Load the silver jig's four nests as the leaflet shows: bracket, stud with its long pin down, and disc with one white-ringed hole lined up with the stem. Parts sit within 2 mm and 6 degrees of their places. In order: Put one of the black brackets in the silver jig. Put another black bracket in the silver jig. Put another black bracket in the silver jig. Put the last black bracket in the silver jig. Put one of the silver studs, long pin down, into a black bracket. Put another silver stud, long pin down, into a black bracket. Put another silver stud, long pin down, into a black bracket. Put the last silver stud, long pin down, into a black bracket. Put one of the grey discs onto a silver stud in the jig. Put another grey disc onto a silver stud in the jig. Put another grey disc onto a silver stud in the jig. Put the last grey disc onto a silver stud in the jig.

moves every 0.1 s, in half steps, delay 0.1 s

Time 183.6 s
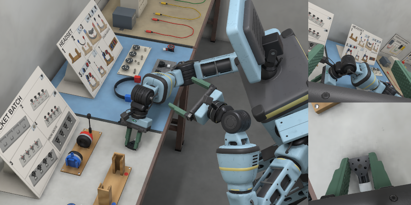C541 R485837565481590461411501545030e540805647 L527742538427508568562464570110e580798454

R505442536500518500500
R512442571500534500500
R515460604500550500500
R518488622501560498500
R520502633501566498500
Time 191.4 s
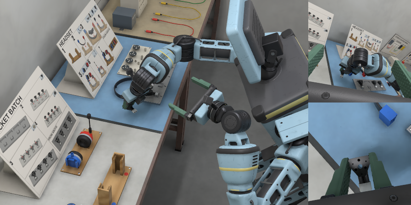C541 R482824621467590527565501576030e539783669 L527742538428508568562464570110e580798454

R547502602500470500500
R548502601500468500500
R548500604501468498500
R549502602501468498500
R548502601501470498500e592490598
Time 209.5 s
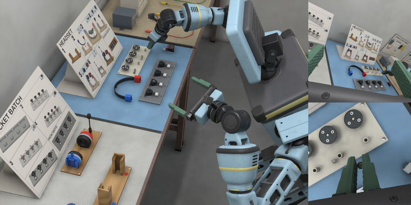C541 R502826722462589524554500584010e599779725 L527742538427508568562464570110e580798454

R560500420499494497500
R560500420498494499500
R557500425498494499500
R543500442
R528502463500498500500
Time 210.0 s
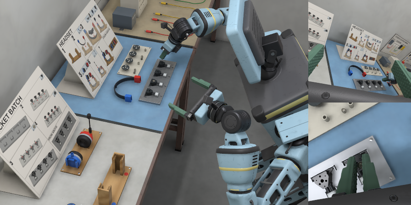C541 R518826701461590522549500587010e607777727 L527742538427507568562464570110e580798454

R514502481
hold
hold
hold
R486508508499498497500
R474516515
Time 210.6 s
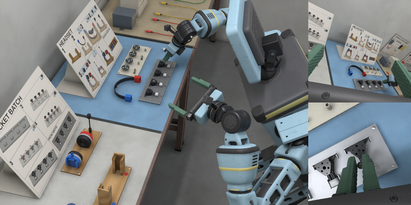C541 R519826700461590522549500587010e606777727 L527742538427508568562464570110e580798454

R473522514
R479520511
R490512505
R498506503
R499504502
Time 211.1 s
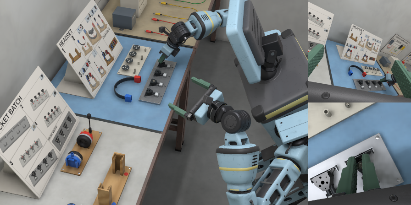C541 R513831703462590521548500588010e603778726 L527742538427508568562464570110e580798454

R500504500
hold
hold
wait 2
R500502500500500500510
R500502500500500500508
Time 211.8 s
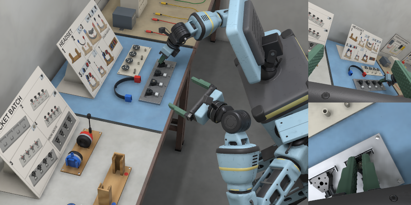C541 R513831703462590521548500588010e603778726 L527742538427508568562464570110e580798454

hold
hold
hold
hold
R500484500
R496470502498504499497
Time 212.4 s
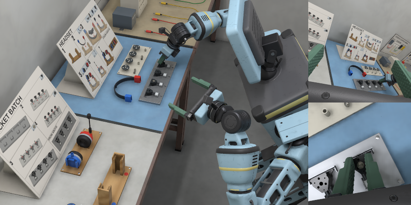C541 R513830703462590521548500588018e603778726 L527742538427508568562464570110e580798454

R481472512494520491500
R465484523487536483500
R454498525484546480500e419508478
R452508527482550479500
R450508527478552482500
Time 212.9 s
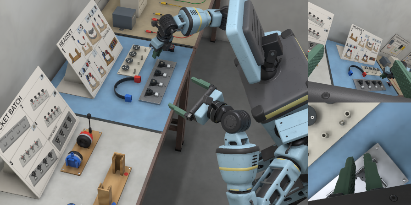C541 R503827709485597518577500564015e588780722 L527742538427508568562464570110e580798454

R449512525477552483500
R449510525478550486500
R450508523476548490500
R461506518483538494500
R474506512489526495500
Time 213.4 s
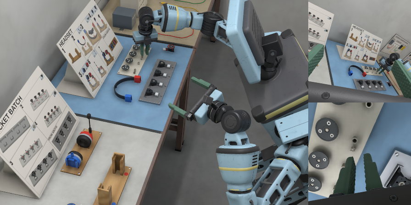C541 R491829714500600502596500529015e569782711 L527742538427508568562464570110e580798454

R489502507496512500500
R498500503499504502500
hold
hold
R501502498517496503503
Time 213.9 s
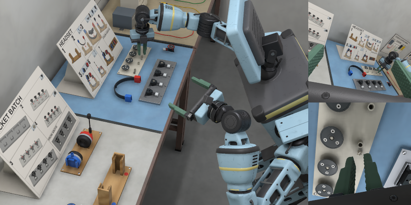C541 R490830715500600501597500524015e567782710 L527742538427508568562464570110e580798454

R504502498532490509500
R507500497546486513500
R509500496558484517500
R509498494562482522500
R508496491561482524500
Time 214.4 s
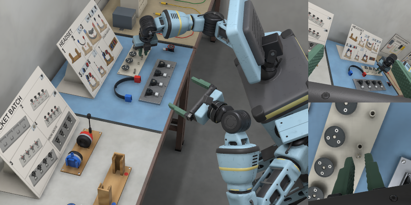C541 R492829714481587546593500537018e574783715 L527742538427508568562464570110e580798454

R506494490561482524500
R506494490558482524500
R505492492547486523500
R504494490535490520500e505502503
R501496494519494512500
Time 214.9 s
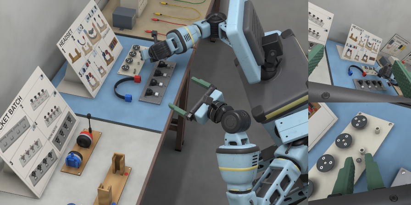C541 R493828711460556572587500549018e577785716 L527742538427508568562464570110e579798454

R499498497507498504500
R500500500
hold
R498500503
R488504516
